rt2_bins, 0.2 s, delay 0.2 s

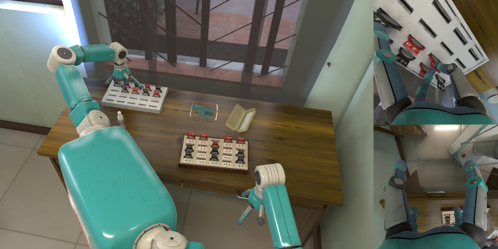R 397 -278 182, 0 0 -100, 0 100 0, 126, tips 0 -73 123, 72 0 123, 0 72 123, -72 0 123. L 322 652 66, -1 0 -100, -68 -73 1, 1, tips 0 6 124, 96 0 108, 0 -8 124, -92 0 112. Base. Camera -80 -592 1197, 35 56 -75, 85 -53 0

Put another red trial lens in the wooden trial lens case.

0 128 128 128 128 128 128 0 128 128 128 128 128 128 128 128 128 128 128 128 128 128 135 128 128 128 255 128 127 128 126 128 130 128 128 128 130 128 130 128 128 128
